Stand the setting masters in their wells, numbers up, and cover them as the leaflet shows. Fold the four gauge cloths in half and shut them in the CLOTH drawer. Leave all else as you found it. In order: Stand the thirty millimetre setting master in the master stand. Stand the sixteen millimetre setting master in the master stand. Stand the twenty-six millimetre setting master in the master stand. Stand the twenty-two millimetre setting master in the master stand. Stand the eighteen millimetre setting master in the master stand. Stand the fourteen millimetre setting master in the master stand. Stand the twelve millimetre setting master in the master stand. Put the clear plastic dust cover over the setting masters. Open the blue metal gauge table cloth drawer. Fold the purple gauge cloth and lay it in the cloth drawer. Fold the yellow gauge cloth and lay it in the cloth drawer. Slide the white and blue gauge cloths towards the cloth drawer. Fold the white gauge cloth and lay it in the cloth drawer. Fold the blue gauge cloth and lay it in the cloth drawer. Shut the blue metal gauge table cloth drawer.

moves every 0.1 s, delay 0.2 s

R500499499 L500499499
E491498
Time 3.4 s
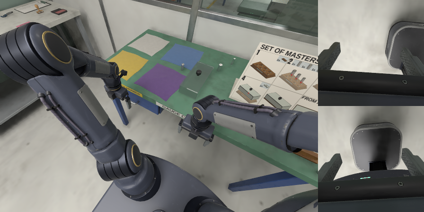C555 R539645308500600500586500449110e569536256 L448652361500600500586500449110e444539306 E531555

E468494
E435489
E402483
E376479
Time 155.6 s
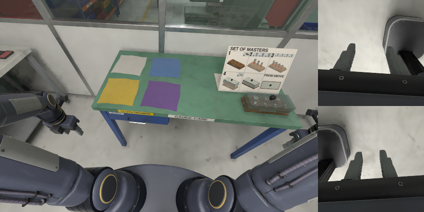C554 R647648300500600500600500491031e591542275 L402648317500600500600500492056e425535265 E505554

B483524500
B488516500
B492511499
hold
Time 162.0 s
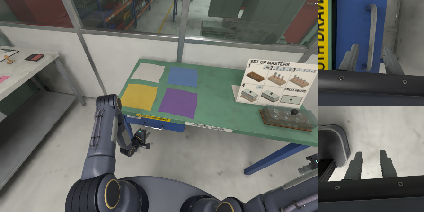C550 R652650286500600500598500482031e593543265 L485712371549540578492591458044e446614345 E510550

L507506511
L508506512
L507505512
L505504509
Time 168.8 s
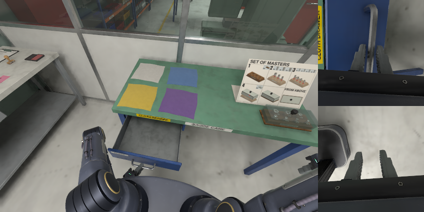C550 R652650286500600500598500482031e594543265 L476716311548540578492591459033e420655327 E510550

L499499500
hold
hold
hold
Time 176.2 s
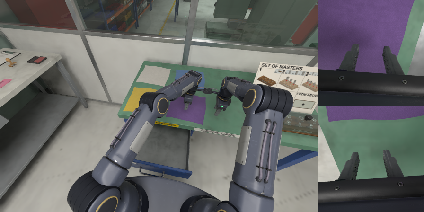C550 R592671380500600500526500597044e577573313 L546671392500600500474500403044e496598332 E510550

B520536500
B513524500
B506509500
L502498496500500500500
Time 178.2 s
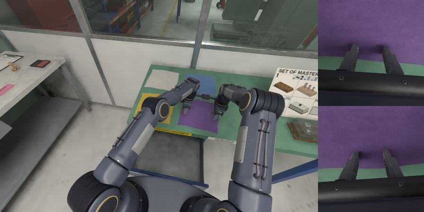C550 R592683380500600500525500597044e579579316 L547683392500600500474500403044e497606333 E510550

hold
R499500499 L499500499
R499501500
R499502499 L499501499
R499502499 L498502498
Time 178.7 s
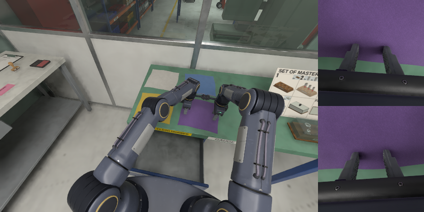C550 R592684380500600500525500597044e579580317 L547684392500600500474500403044e498606333 E510550

R500502499 L498502498
R500503499 L499501499
L499501499
L499502499
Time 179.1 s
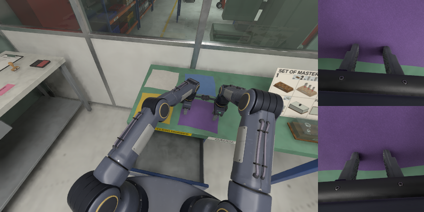C550 R593684380500600500525500597044e579580317 L547684392500600500474500403044e498607334 E510550

hold
hold
R500502499
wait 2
R500502499500500499493 L499502499500500500493
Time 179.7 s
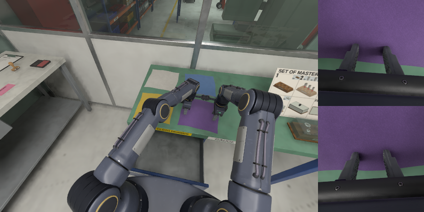C550 R593684380500600500525500597044e579581317 L547684392500600500474500403044e498607334 E510550

hold
hold
R500502499500500500504 L499502499500500500504
R499502499500500500493
L499502498500500500493
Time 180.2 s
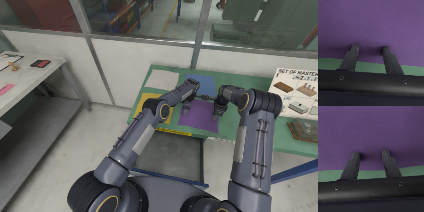C550 R593684380500600500525500597037e579581317 L547684392500600500474500403041e498607334 E510550

hold
R499502499500500500504
L499502498500500499504
R500502499500500500493 L499502498500500499493
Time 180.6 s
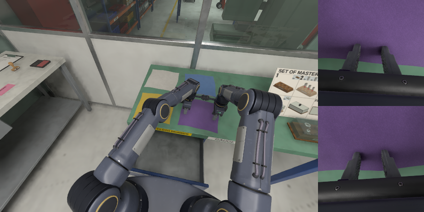C550 R593684380500600500525500597032e578581317 L547684392500600500474500403034e498607334 E510550

hold
hold
R499502499500500500504 L499502499500500500493
hold
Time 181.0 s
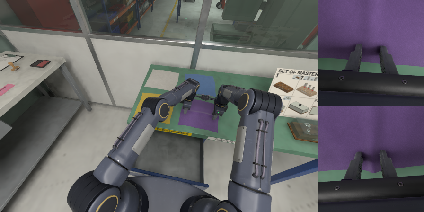C550 R593684380500600500525500597031e578581317 L547684392500600500474500403024e498606334 E510550

L499502499500500500493
R500502499500500500493
L499502498500500500496
hold
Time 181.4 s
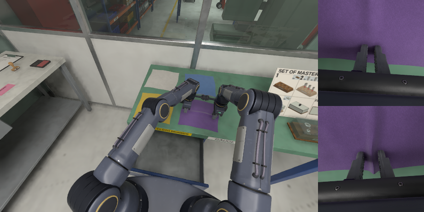C550 R593684380500600500525500597025e578581317 L547684392500600500474500403012e498607334 E510550

R499502499500500500504 L499503498500500500497
hold
R499502498500500500493
L499502498
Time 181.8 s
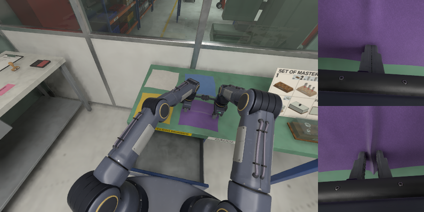C550 R593684380500600500525500597019e578581317 L547684392500600500474500403000e498606334 E510550

hold
R500503499500500500494
R500502499500500500496
R500502499500500500497
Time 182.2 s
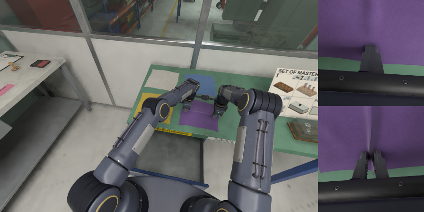C550 R593684380500600500525500597006e579581317 L547684392500600500474500403000e498606334 E510550

R500502498500500500497
L499503498
R499503498
hold
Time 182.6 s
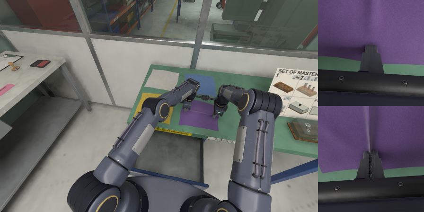C550 R593684380500600500525500597002e579581317 L547684392500600500474500403000e498606334 E510550

R499502498500500500497 L499502498
hold
R499503498
R499503498500500500504
hold
R499502498 L499503498
hold
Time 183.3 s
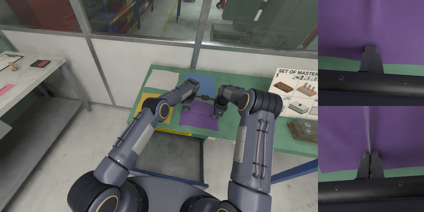C550 R593684380500600501525499597002e579580317 L547684392500600500474500403000e498606334 E510550

hold
R500503498 L499502498
hold
hold
hold
L499503498
R499502498
hold
R499503498
L499502498
hold
hold
hold
hold
L499503498
hold
hold
L499502498
hold
hold
hold
L499503498
R499502498
hold
R499503498 L499502498
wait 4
L498497499
L498495499
L498495499
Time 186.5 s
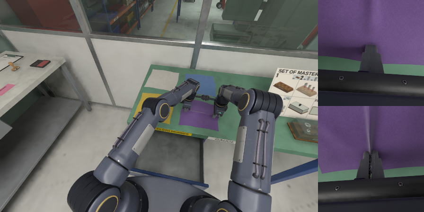C550 R593684380500600501525499597002e578580317 L547684392500600500474500403000e498606334 E510550

L499497498
hold
hold
L499499499500500500540
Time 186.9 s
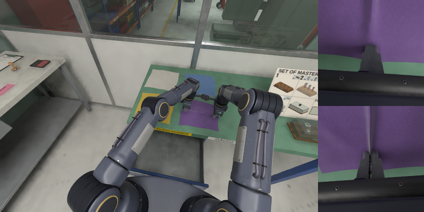C550 R593684380500600501525499597002e578580317 L546683392500600500474500403000e497605334 E510550

L499499499500500500540
L499500499500500500540
L499499499500500500540
L499499499500500500540
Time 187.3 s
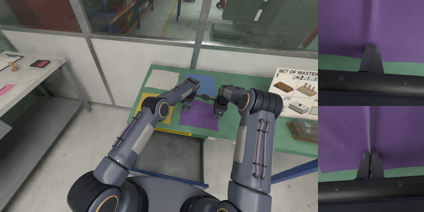C550 R593684380500600501525499597002e578580317 L546683392500600500474500403012e497605334 E510550

L499499499500500500533
hold
hold
hold
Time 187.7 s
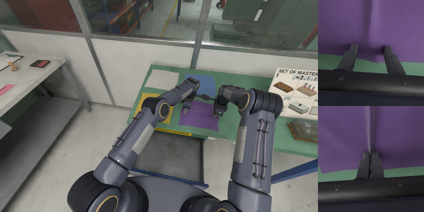C550 R593684380500600501525499597002e578580317 L546683392500600500474500403052e498606334 E510550

hold
L499501498
L499503498
L499502499
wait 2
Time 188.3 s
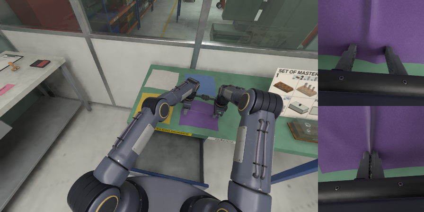C550 R593684380500600501525499597002e578580317 L547684392500600500474500403052e498606334 E510550

hold
L499500499
L499502499
L499503498
L499503498
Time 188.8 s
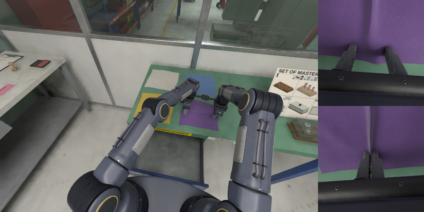C550 R593684380500600501525499597002e578580317 L547684392500600500474500403052e498607334 E510550

hold
L499504498
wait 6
L499503498500500500493
hold
hold
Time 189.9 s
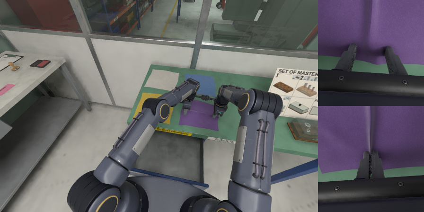C550 R593684381501600501525499597002e579580317 L547684393500600500474500403052e498607334 E510550

L499504498499500499504
L499504498500500499504
L499504498500500500504
hold
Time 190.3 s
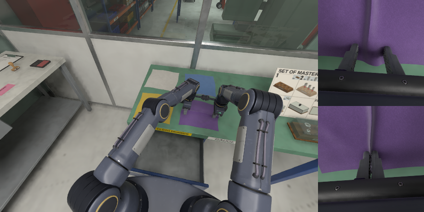C550 R593684380501600501525499597002e579580317 L547684393500600500474500403046e498606334 E510550

hold
L499503498500500500504
hold
L499504498499500500504
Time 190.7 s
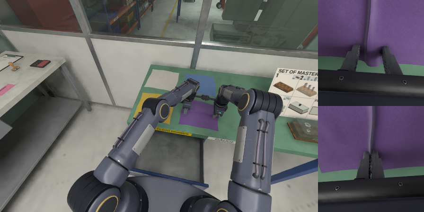C550 R593684380501600501525499597002e579580317 L547684393500600500474500403035e498607334 E510550

hold
L499504498500500500504
hold
L498503497499500500504
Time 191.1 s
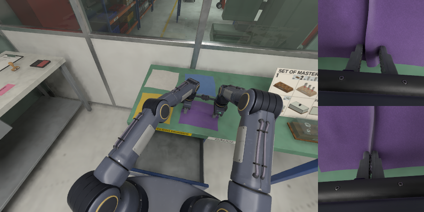C550 R593684380501600501525499597002e579580317 L547684393500600500475500403025e498607334 E510550

hold
L499504498500500500504
hold
L499504498499500500504
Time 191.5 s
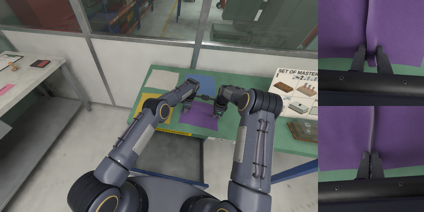C550 R593684380500600501525499597002e579580317 L547684393500600500475500403014e498607334 E510550

hold
L498503497500500499504
L498504497
L498504497499500500504
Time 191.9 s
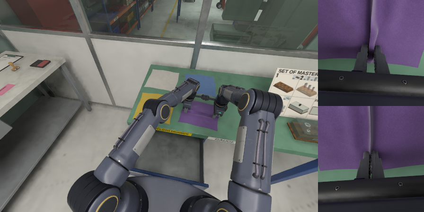C550 R593684380501600501525499597002e579580317 L547684393500600500475500403010e498607334 E510550

hold
hold
hold
hold
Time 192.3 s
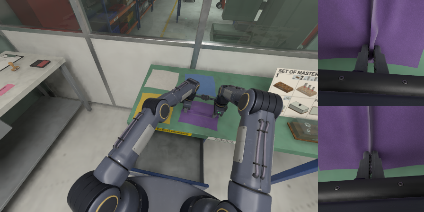C550 R593684380500600501525499597002e578580317 L547684393500600500475500403009e498607334 E510550

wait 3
R499498498499501501490 L498499497500501500490
R499493497 L498494496
R500485497 L498486496
R499479496 L498479496
R499478496 L497478497
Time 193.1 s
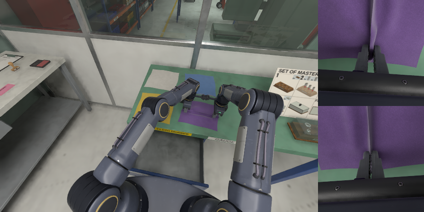C550 R592683380499600500526500597002e579578316 L547683391500600500474500403002e497603333 E510550

R499478497 L497478496
R499479496 L497480496
R498479495 L496479495
R497480495 L495479494500499500500
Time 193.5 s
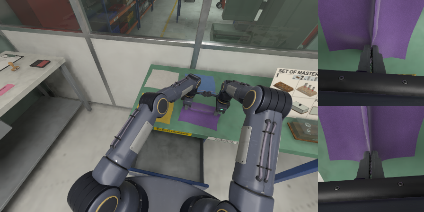C550 R592672378499600500526500597002e578572312 L546673390500600500474500403002e495596333 E510550

R497480495 L495479494
R496479494 L495480494
R497479494500499500500 L495480493
R497480494 L495480493
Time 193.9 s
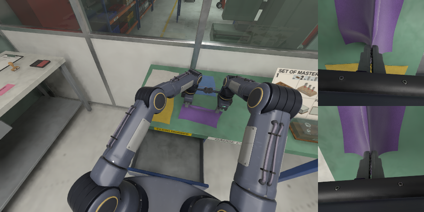C550 R591664376499600500526500597002e578567309 L545664388500600500475500403002e492588332 E510550

R496480494 L495479494500499501500
R496481495 L495481494
R497483495 L496483494
R498486496 L496487496
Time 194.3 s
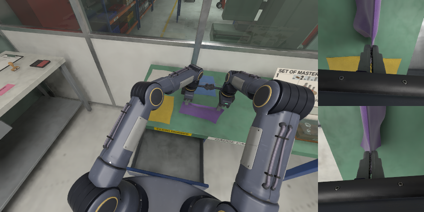C550 R590656375499600500525500597002e577562305 L544657386500600500475500403002e490581330 E510550

R498490497500499499500 L497490497
R499495498
L498498498
hold
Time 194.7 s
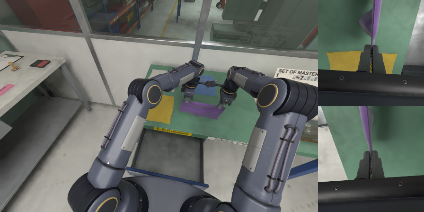C550 R589651374500600500524500597002e577559303 L543652385500600500475500403002e489578329 E510550

hold
hold
R500499499500500500500
hold
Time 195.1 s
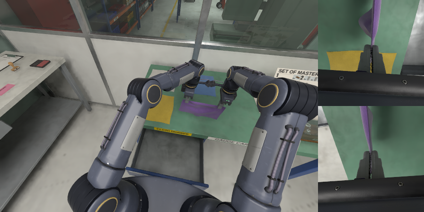C550 R589651374500600500524500597002e577559303 L543652385500600500475500403002e489578329 E510550

hold
hold
hold
hold
